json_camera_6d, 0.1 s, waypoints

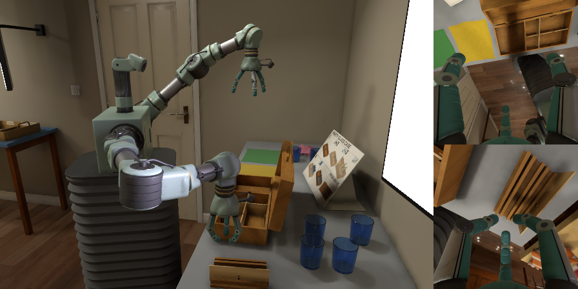R 27 290 934, 1 95 30, -15 30 -94, 30, tips 0 -23 147, 20 11 147, -20 12 146. L 154 -243 1341, 1 96 29, 11 29 -95, 142, tips 0 82 147, 71 -41 147, -71 -41 147. Base. Camera 670, -1 -96 -29
{"right": {"position": [0.027, 0.290, 0.934], "rotation": [0.989, 0.031, -0.145, -0.148, 0.301, -0.942], "gripper": 0.030, "thumb": [0.000, -0.023, 0.147], "index": [0.020, 0.011, 0.147], "middle": [-0.020, 0.012, 0.146]}, "left": {"position": [0.154, -0.243, 1.341], "rotation": [0.994, -0.042, 0.102, 0.110, 0.292, -0.950], "gripper": 0.142, "thumb": [0.000, 0.082, 0.147], "index": [0.071, -0.041, 0.147], "middle": [-0.071, -0.041, 0.147]}, "base": [0.000, 0.000, 0.000]}

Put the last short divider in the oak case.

{"right": {"position": [0.019, 0.318, 0.874], "rotation": [0.990, 0.031, -0.140, -0.143, 0.295, -0.945], "gripper": 0.030, "thumb": [0.000, -0.023, 0.147], "index": [0.020, 0.011, 0.147], "middle": [-0.021, 0.012, 0.146]}, "left": {"position": [0.154, -0.243, 1.341], "rotation": [0.994, -0.043, 0.102, 0.110, 0.291, -0.950], "gripper": 0.142, "thumb": [0.000, 0.082, 0.147], "index": [0.071, -0.041, 0.147], "middle": [-0.071, -0.041, 0.147]}, "base": [0.000, -0.001, 0.001]}
